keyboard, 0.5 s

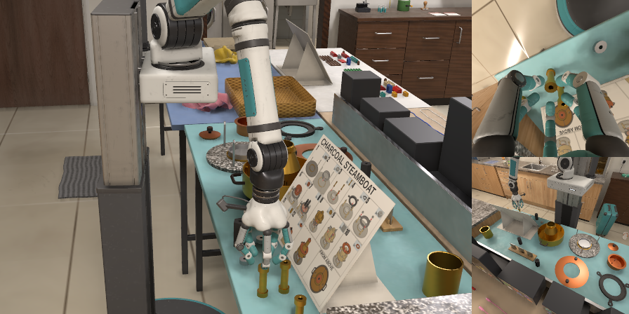R 76 740 1158, 0 100 0, 93 0 38, 42, tips 0 -29 146, 27 -9 147, 17 23 147, -17 23 147, -27 -8 147. Base. Camera 847, 1 39 92, 100 -2 0

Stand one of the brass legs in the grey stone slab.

> d1 f18 i1 x9 thumb 0 5 1 index -5 2 0 middle -3 -4 0 ring 4 -5 0 little 6 1 0
